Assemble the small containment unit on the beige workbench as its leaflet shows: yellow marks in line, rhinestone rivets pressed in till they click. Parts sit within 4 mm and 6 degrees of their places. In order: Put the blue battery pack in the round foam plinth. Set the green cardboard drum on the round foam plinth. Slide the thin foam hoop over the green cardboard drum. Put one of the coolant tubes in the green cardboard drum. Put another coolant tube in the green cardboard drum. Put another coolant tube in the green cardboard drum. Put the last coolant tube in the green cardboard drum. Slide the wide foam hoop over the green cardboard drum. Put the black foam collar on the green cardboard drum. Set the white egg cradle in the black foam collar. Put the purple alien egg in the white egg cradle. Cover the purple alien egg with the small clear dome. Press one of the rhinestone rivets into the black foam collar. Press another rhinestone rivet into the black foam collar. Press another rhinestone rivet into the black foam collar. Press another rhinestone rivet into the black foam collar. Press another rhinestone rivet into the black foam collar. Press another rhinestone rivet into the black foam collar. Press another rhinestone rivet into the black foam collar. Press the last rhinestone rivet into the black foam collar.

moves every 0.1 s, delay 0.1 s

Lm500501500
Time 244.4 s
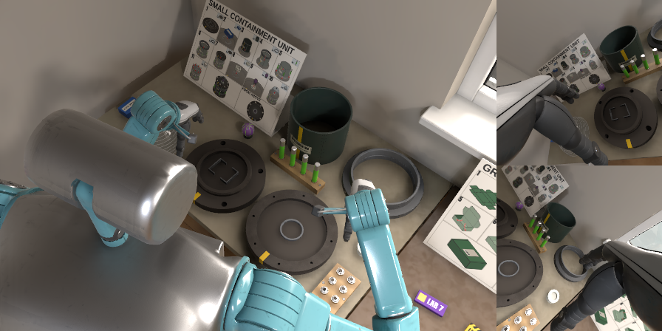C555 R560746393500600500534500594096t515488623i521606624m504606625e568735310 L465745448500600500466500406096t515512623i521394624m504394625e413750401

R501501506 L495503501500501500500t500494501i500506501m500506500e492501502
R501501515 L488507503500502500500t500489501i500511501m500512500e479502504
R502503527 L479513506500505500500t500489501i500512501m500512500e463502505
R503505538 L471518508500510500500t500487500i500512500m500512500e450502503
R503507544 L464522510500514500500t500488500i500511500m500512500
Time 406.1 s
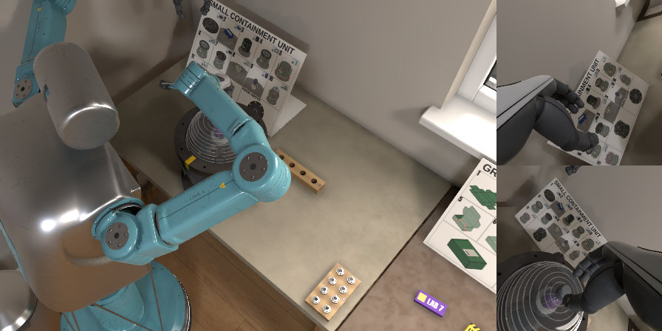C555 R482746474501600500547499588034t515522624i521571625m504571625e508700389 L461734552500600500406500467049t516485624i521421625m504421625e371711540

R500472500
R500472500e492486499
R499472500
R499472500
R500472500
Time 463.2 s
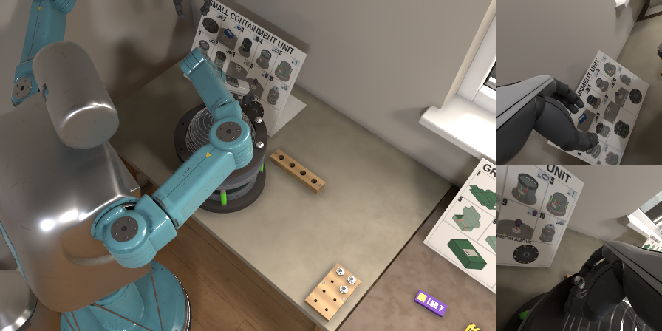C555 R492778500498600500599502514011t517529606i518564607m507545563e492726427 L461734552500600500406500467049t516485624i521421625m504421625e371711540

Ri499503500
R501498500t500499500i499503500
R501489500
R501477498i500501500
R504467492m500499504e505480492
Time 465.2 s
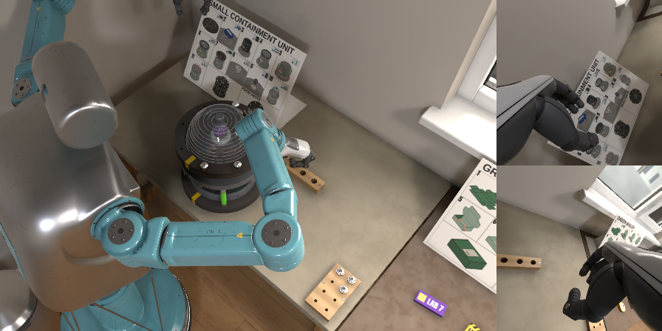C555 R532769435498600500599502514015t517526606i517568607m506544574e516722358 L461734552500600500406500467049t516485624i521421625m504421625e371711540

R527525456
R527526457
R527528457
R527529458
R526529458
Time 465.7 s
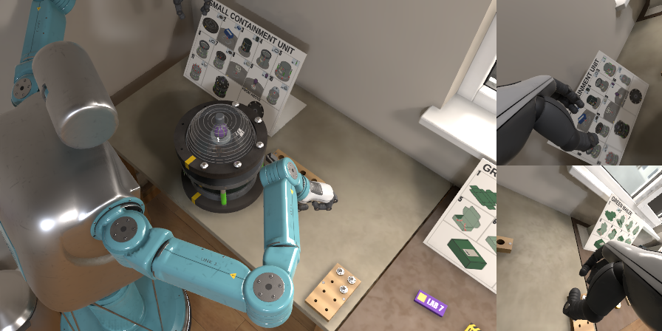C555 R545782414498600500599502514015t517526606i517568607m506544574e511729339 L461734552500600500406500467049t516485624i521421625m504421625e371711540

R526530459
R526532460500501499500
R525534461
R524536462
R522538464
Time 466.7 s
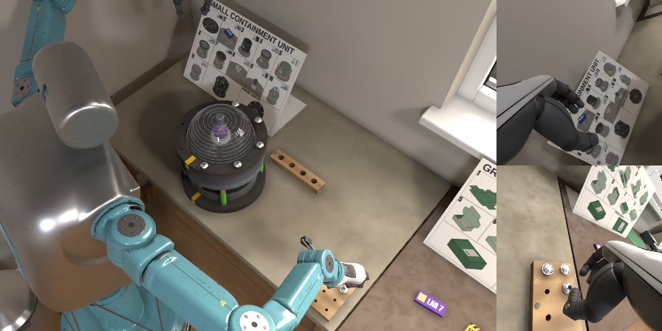C555 R565819379499600500599501513015t517526606i517568607m506544574e501739323 L461734552500600500406500467049t516485624i521421625m504421625e371711540

hold
R500500500
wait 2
R501504500
R501511500500500499500e503500504
R501515500e503501504
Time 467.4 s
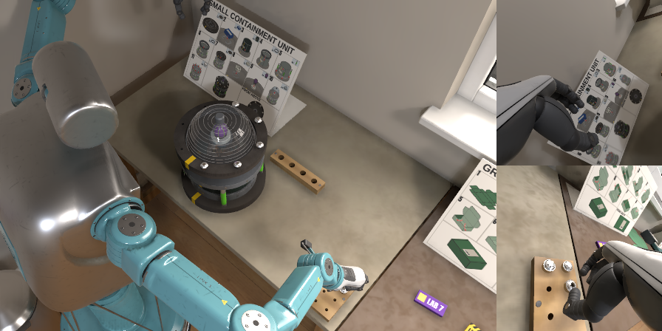C555 R566821379499600500599501513015t517526606i517568607m506544574e502739324 L461734552500600500406500467049t516485624i521421625m504421625e371711540

R501514500e504503506
R500510500
hold
hold
R500500500t500501500i500499500
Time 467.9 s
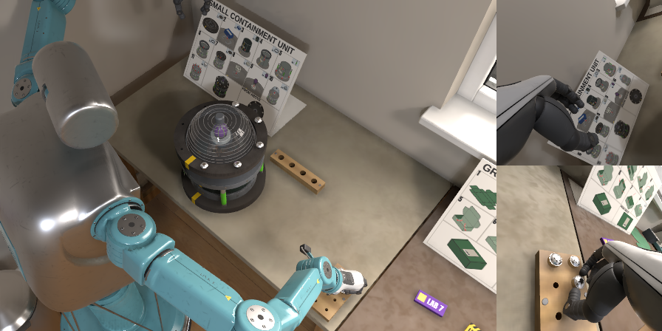C555 R566826379500600500599500513015t517526606i517568607m506544574e503740326 L461734552500600500406500467049t516485624i521421625m504421625e371711540

Rt500505500i500495500
hold
Ri500495500
Ri501495500
Rt500498500i500499500
Rt500500499i500498499m500500498
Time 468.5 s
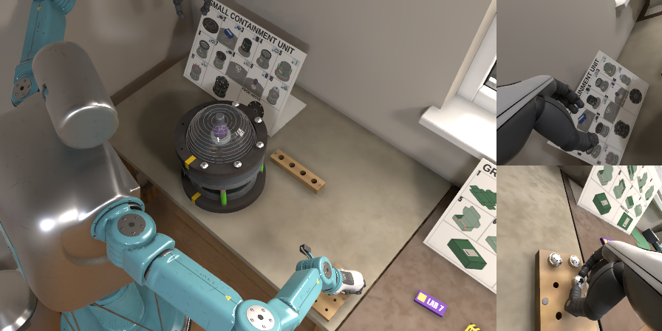C555 R566826379500600500599500513008t517530607i518563608m506544574e503740326 L461734552500600500406500467049t516485624i521421625m504421625e371711540

Rt500501498m500500497
Rt501504498i501496498m500500497
Rm500500497
Rm500500497
R500493500i500497499m500500497
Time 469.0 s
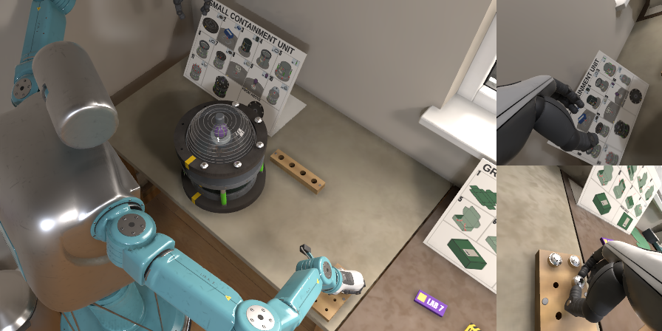C555 R566826379500600500599500513007t518530606i518562607m506544571e503740326 L461734552500600500406500467049t516485624i521421625m504421625e371711540

R500484501m500500497
R497475507501499500500m500500497
R492470515500497500500
R486466525500492500500i501496499m500500497
R481465532500485500500
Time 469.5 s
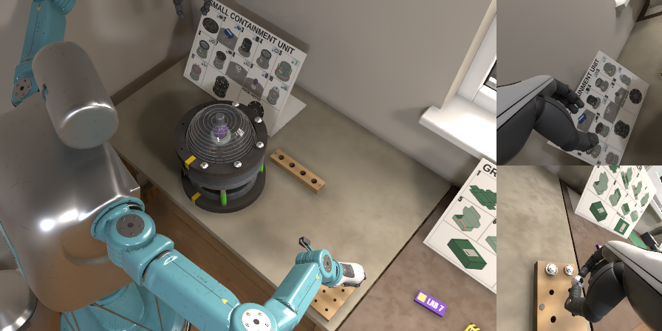C555 R564815383500600500599500517007t518531606i518562608m506544566e501737323 L461734552500600500406500467049t516485624i521421625m504421625e371711540

R477465536500482500500
R475466536500481500500
R474467536500481500500
R473467535500481501500
R471467535500481501500e506490507
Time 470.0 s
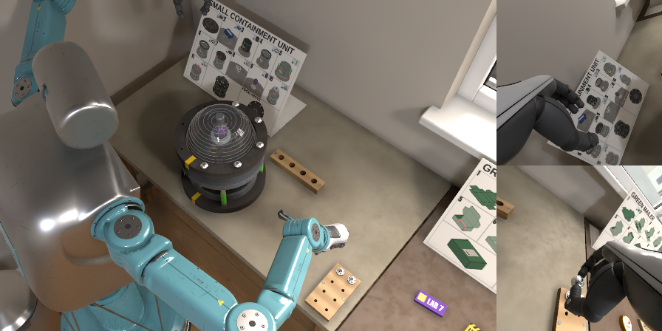C555 R553799400501600500590499544007t518531606i518562608m507544564e502735323 L461734552500600500406500467049t516485624i521421625m504421625e371711540

R470467534500481500500
R470468533500481500500
R468468532501481501500
R467468531501481501500
R465469530500482500500
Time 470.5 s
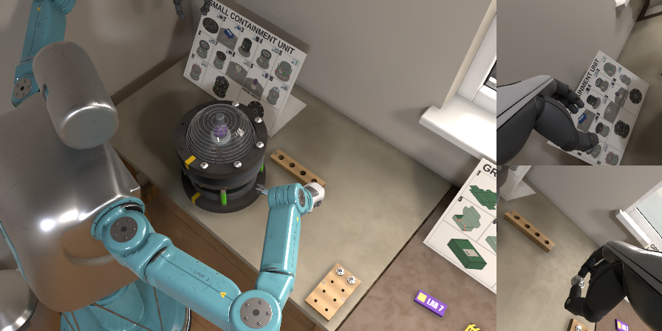C555 R536780420501600501567499575007t518531606i518562608m507544564e506729330 L461734552500600500406500467049t516485624i521421625m504421625e371711540

R465470530500482500500
R464470529500481500500e509484520
R462471528500481501500
R460473527500481501500
R459475527500481501500
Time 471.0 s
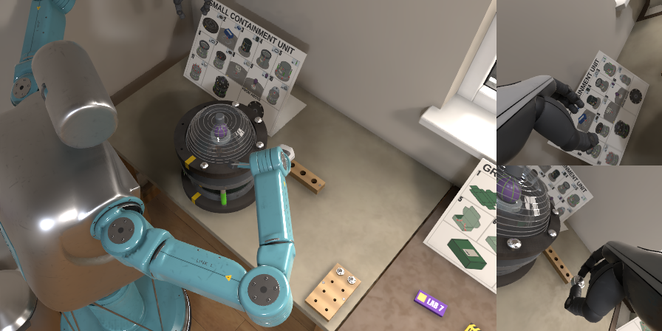C555 R516764435500600500538499593007t518531606i518562608m507544564e511722341 L461734552500600500406500467049t516485624i521421625m504421625e370710540

R458475527501481500500
R456478525501481500500e506484530
R454481524500481500500e505483531
R452486523500482501500e502486532
R450489522500482501500
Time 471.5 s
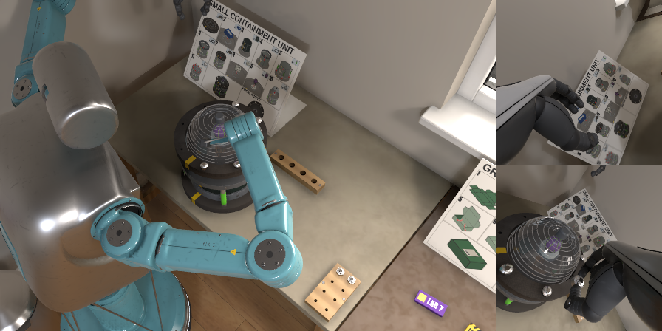C555 R494753449501600501504499600007t518531606i518562608m507544564e515714358 L461734552500600500406500467049t516485624i521421625m504421625e371711540

R449497519500481501500
R449505518501481501500
R451515515501481501500t499501500i500495498m500501500
R454524512501481500500e499507535
R462533509500483500500e500512530
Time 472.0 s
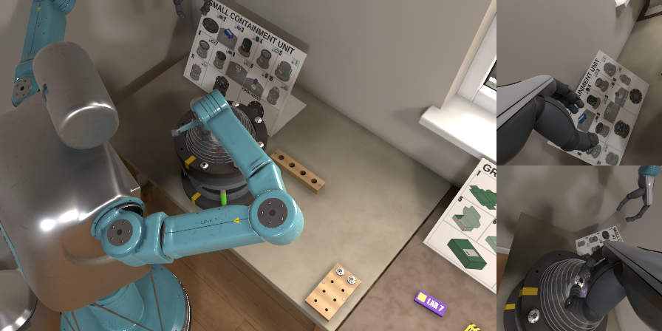C555 R467755459500600501470499596007t518531606i518562608m506544564e515714377 L461734552500600500406500467049t516485624i521421625m504421625e371711540

R471539506500485501500e500519525
R483537503500490501500
R491530500
R496518499
R499507500
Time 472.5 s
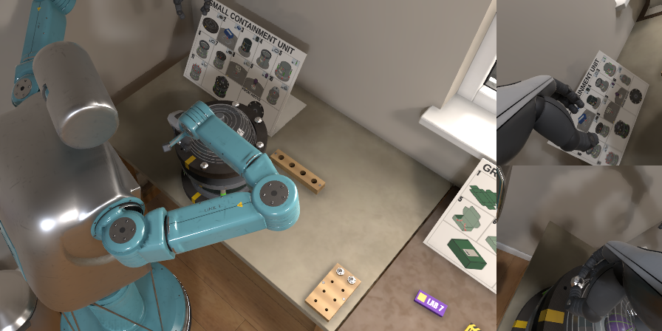C555 R456771462499600501453499588008t517531607i518562608m506545564e516721385 L461734552500600500406500467049t516485624i521421625m504421625e371711540

hold
hold
hold
R501502500t500505498i501494497
R501504500500500499500m500500499
R501506500t501507497i502492496
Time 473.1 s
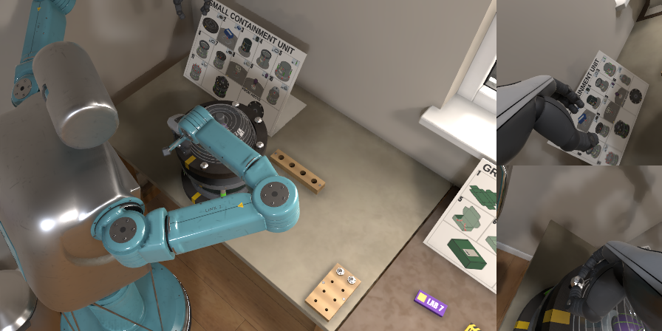C555 R456774462500600501454499589007t517531607i518562608m506545564e516722385 L461734552500600500406500467049t516485624i521421625m504421625e371711540

R500506500
R500506500
R500506500
R500506500
R500506500
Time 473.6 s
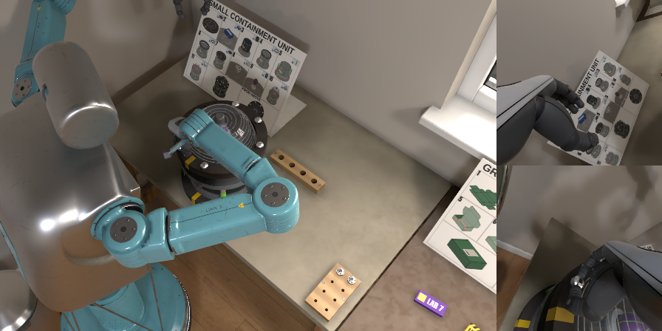C555 R457777462500600501453499588007t518531607i519561608m507545563e516724386 L461734552500600500406500467049t516485624i521421625m504421625e371711540

R500506500
R500506500
R500506499499500500500
R500500500500500500500
hold
R500500500500500500500
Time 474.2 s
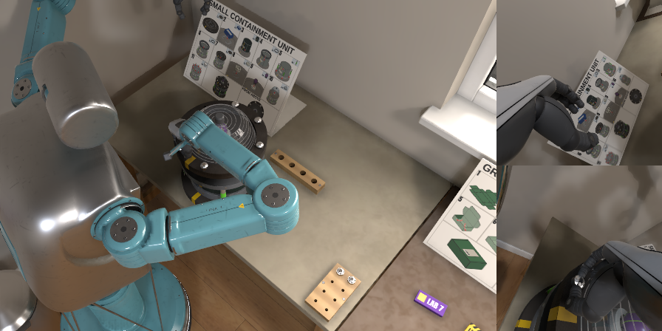C555 R456778462500600501453499588007t518531607i519562608m507545563e516725386 L461734552500600500406500467049t516485624i521421625m504421625e371711540

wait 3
Rt500505498i500494497m500500499
Rt500502499i500497499
Rt500499500i500501500m500500501
Rm500500501
Rt500497501i500502500
Rt500497500i500502500
Rt500496500i500503500
Rt500496500
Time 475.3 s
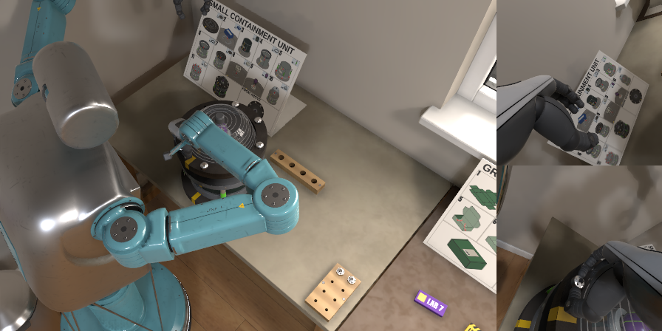C555 R456778462500600501453499588011t517528607i518564608m507545564e516725386 L461734552500600500406500467049t516485624i521421625m504421625e371711540

Rt500498500
hold
R500499499i500501500
R500492499
R501482500i500501500m500499502
R505471497499502500500t500501500i499501500m500499505
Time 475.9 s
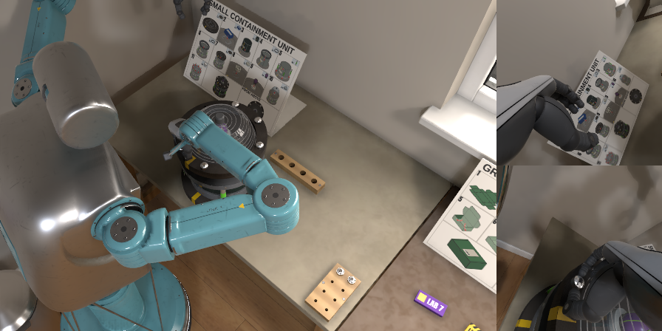C555 R457776462500600501453499588015t517525607i518567608m507545564e516723385 L461734552500600500406500467049t516485624i521421625m504421625e371711540

R511464493499504500500m500499507
R521466487500508500500m500500506
R531472481500512500500m500500505
R540483475500514500500m500500504e501494453
R545493472499515500500e500501448
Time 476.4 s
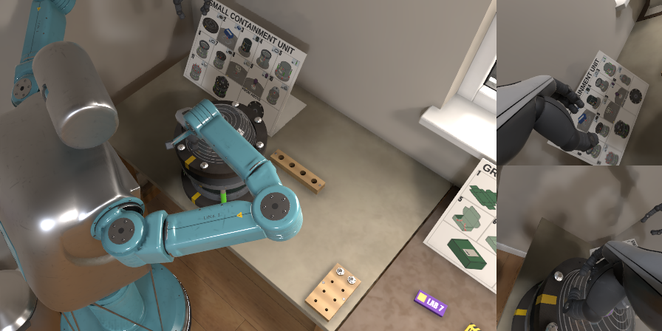C555 R465761456500600501464499593014t518526607i518567608m507543571e516717375 L461734552500600500406500467049t516485624i521421625m504421625e371711540

R547504471499516500500e497508450
R547511472499516500500e495512451
R546516472499516499500
R545519472500516499500
R543522473500516500500
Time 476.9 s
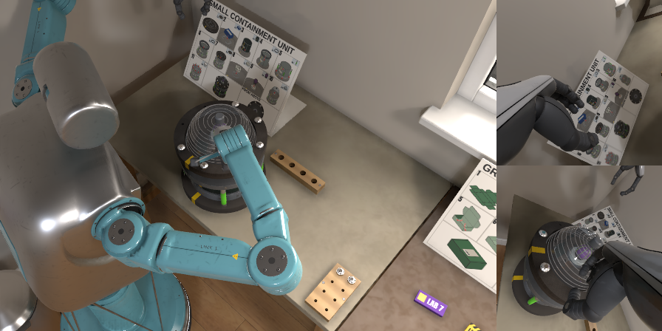C555 R489763441500600500491500600014t518526607i518567608m506543574e514721348 L461734552500600499406500467049t516485624i521421625m504421625e371711540

R543524474499516500500
R543526474499516499500
R542527475500516499500
R541529475500516500500
R541529475500516500500
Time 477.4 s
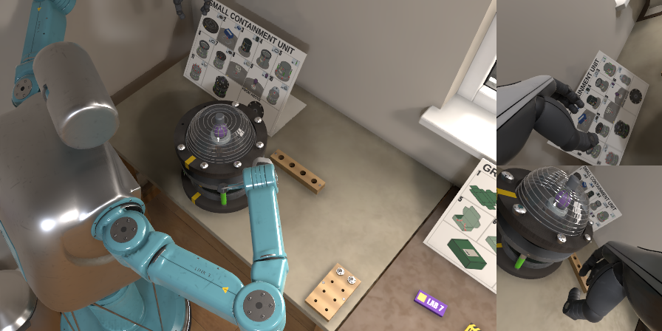C555 R513777425500600500523500597014t518526607i518567608m506543574e505731328 L461734552500600500406500467049t516485624i521421625m504421625e371711540

R540530475499516499500
R540530475499516499500
R540530475500516500500
R540531475500515500500e495502493
R540531475500516500500
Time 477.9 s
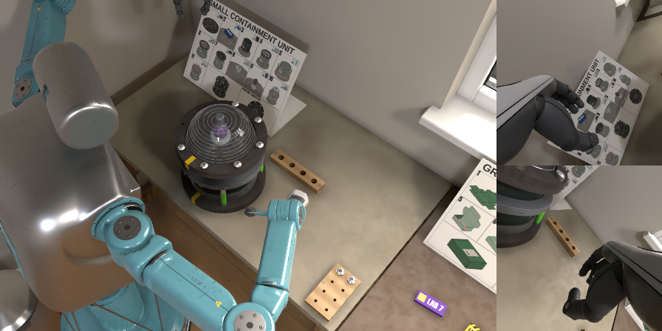C555 R534793412499600500550501587014t518526607i518567608m506543574e501734322 L461734552500600500406500467049t516485624i521421625m504421625e371711540

R540530476500516499500
R539531476500516499500
R540531476500516499500
R538530477500515500500
R535528479500513500500
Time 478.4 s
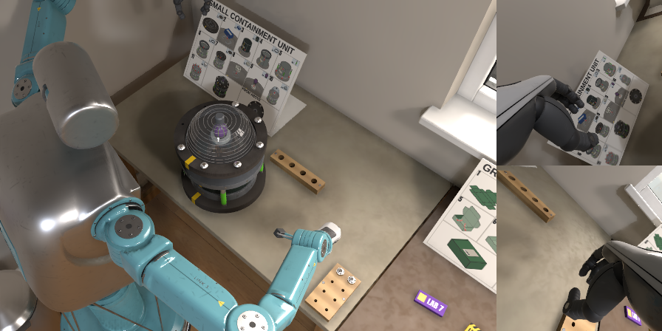C555 R555810398499600500573501569014t518526607i518567608m506543574e502737324 L461734552500600500406500467049t516485624i521421625m504421625e371711540

R527525484500508499500
R518521489
R509512495
hold
R500500500
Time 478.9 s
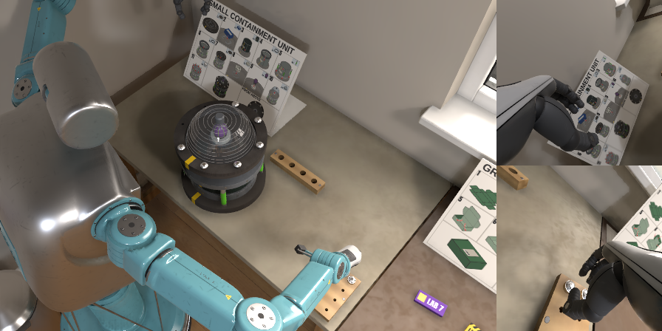C555 R565820392499600500579500561014t518526607i518567608m506543574e504740327 L461734552500600500406500467049t516485624i521421625m504421625e371711540

hold
hold
R500507501
R499513501500501500500
R499516501
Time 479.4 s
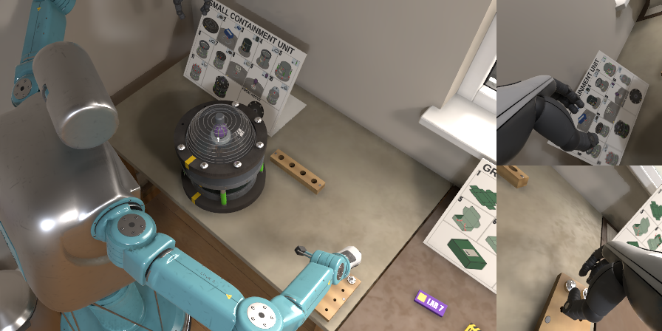C555 R565822392500600500579500562014t518526607i518567608m506543574e504740328 L461734552500600500406500467049t516485624i521421625m504421625e371711540

R500514500
R500509500
hold
hold
Rt500503500i500497500
Rt500505500i500495500
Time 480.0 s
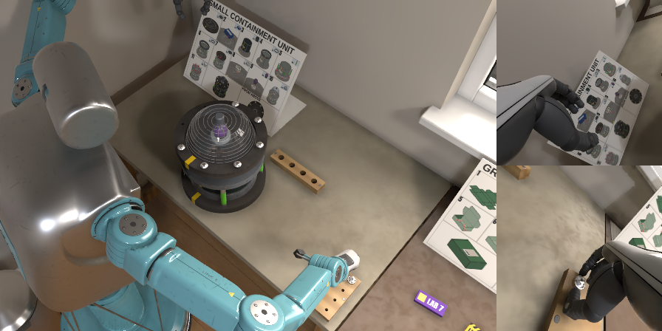C555 R565826392500600500579500561014t518527607i518567608m506543574e505742329 L461734552500600500406500467049t516485624i521421625m504421625e371711540

hold
Ri500495500
Rt500499500i500499500
Rt500499499i500498499m500500499
Rt500501498i500498498m500500497
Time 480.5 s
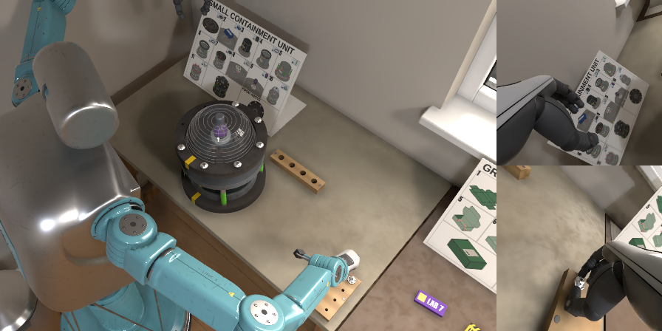C555 R565826392500600500579500561009t517529607i518563608m507543574e505742329 L461734552500600500406500467049t516485624i521421625m504421625e371711540

hold
R500498501t500504499i500497499m500500497
R500490501m500500497
R499481502m500500497
R493472507i501496499m500500497e497488493
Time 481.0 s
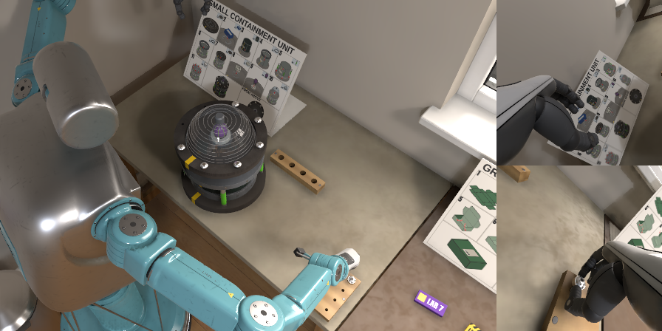C555 R565824392500600500579500561007t517530606i518562607m507543570e505742329 L461734552500600500406500467049t516485624i521421625m504421625e371711540

R487466515500499500500m500500497
R479464523m500500497
R473465529500499500500
R471465532500498500500
R470466533t501503499m500501499
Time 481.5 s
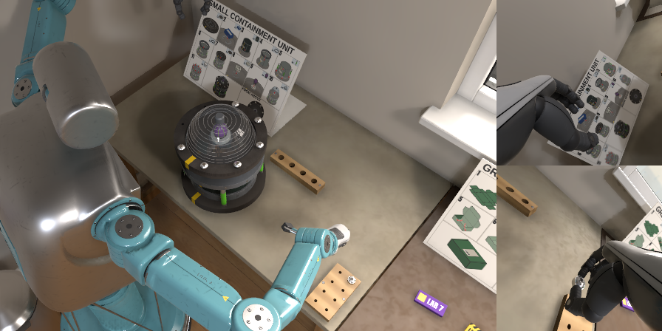C555 R554804405501600500578500562007t517531606i518562608m507543566e504736326 L461734552500600500406500467049t516485624i521421625m504421625e371711540

R470467534500498501500
R470467534500498501500
R469468534500498501500e511490518
R469468534500498500500
R469468534500498500500
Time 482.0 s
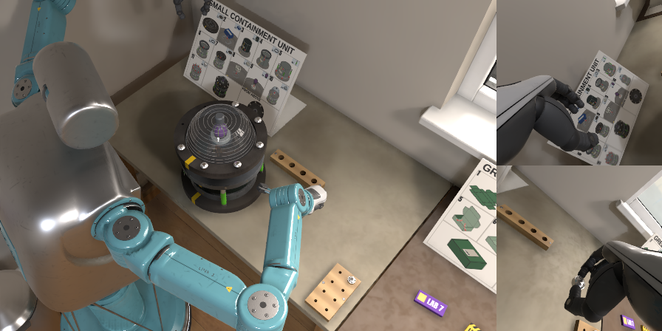C555 R540789421500600500576500564007t518531607i518562608m507544565e508733332 L461734552500600500406500467049t516485624i521421625m504421625e371711540

R469468534500498500500
R468469534500498501500
R468470535500498501500e511482537
R468471535
R468471536500498500500
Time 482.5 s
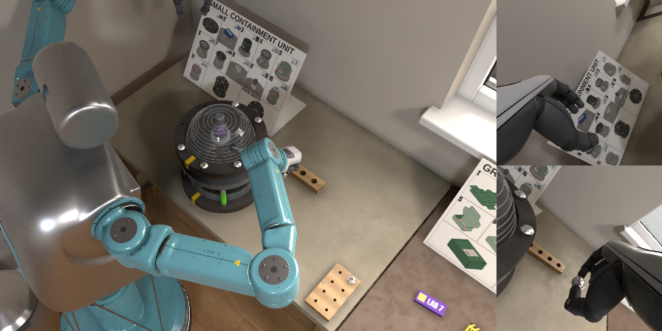C555 R522771441500600500574500567007t518531607i518562608m507544565e515724352 L461734552500600500406500467049t516485624i521421625m504421625e371711540

R467473536500498500500
R467474536500498500500
R466475537500498500500e498480546
R466476538500498500500e494480548
R465479539500498500500e490480548
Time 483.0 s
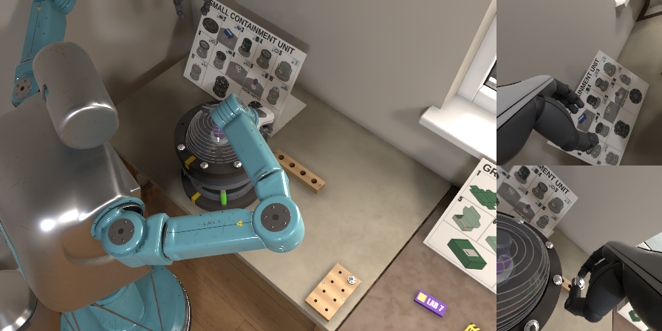C555 R504757461500600500572500570007t518531607i518562608m507544565e516715376 L461734552500600500406500467049t516485624i521421625m504421625e371711540

R464482539
R463487540501498500500
R463491540
R463498540501498500500
R463506540e476497544
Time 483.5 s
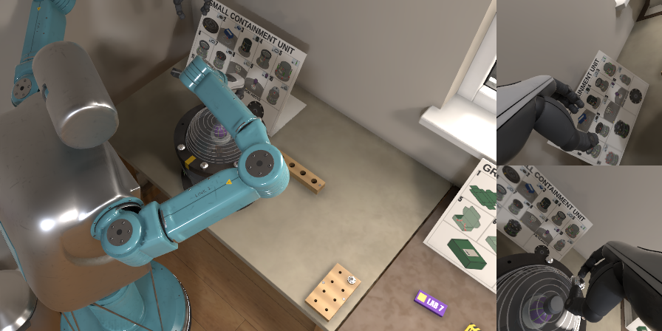C555 R487751480500600500570500571007t518531607i518562608m507544565e509709397 L461734552500600500406500467049t516485624i521421625m504421625e371711540

R465517538500498500500
R469527534500498500500
R476536527501498500500
R483540519
R490536510501499500500
